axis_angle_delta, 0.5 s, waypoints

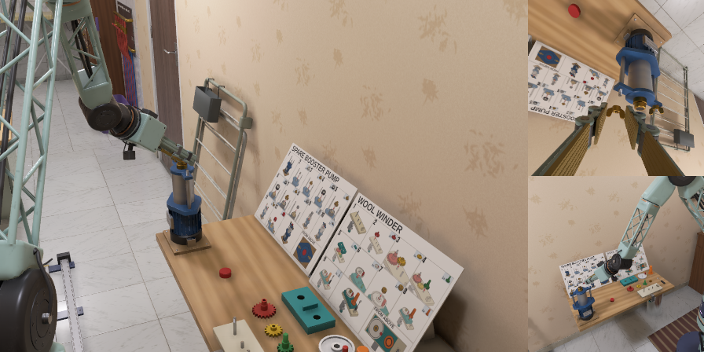R 894 144 331, 74 -25 -62, 32 95 0, 38. Base. Camera -425 -557 913, 87 29 -40, 32 -95 0

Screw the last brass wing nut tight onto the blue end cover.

position: -0.4 0.7 -1.6; rotation: -0.36 -0.84 0.41 0.7; gripper: 3.0
base: 0.0 0.0 0.0
